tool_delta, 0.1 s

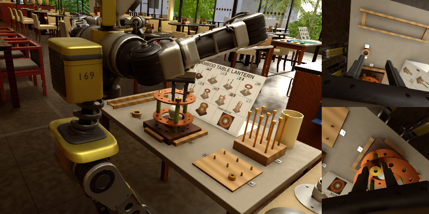R 96 349 947, 0 100 0, -100 0 5, 33. L -101 295 1238, 1 100 0, 79 -1 62, 51. Base. Camera 1297, 3 38 92, 100 -7 0

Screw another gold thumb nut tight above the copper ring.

R500500500500500443500 L500500500 B500500500
